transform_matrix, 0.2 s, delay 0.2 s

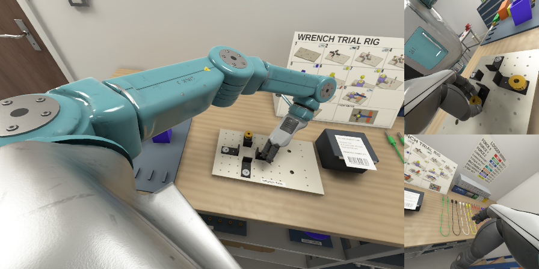R 537 -279 345, 0 1 -100, 100 0 0, 96, tips 15 -12 123, 21 106 124, 4 106 125. L 482 171 38, -5 -1 -100, 98 17 -5, 19, tips 16 -30 124, 24 -64 125, 5 -64 125. Base. Head 50 50. Camera 105 59 518, 42 49 -76, 76 -65 0
right matrix: 0.003 1.000 0.005 0.537 1.000 -0.003 0.006 -0.279 0.006 0.005 -1.000 0.345; gripper: 0.096; thumb: 0.015 -0.012 0.123; index: 0.021 0.106 0.124; middle: 0.004 0.106 0.125
left matrix: -0.170 0.984 -0.047 0.482 0.985 0.170 -0.011 0.171 -0.003 -0.048 -0.999 0.038; gripper: 0.019; thumb: 0.016 -0.030 0.124; index: 0.024 -0.064 0.125; middle: 0.005 -0.064 0.125
base: 0.000 0.000 0.000
head: 0.868 0.867

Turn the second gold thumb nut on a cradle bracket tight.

right matrix: 0.003 1.000 0.005 0.537 1.000 -0.003 0.006 -0.279 0.006 0.005 -1.000 0.344
left matrix: -0.137 0.989 -0.059 0.480 0.991 0.137 -0.008 0.169 0.000 -0.060 -0.998 0.039; gripper: 0.020; thumb: 0.016 -0.029 0.124; index: 0.024 -0.065 0.125; middle: 0.005 -0.065 0.125
head: 0.866 0.866
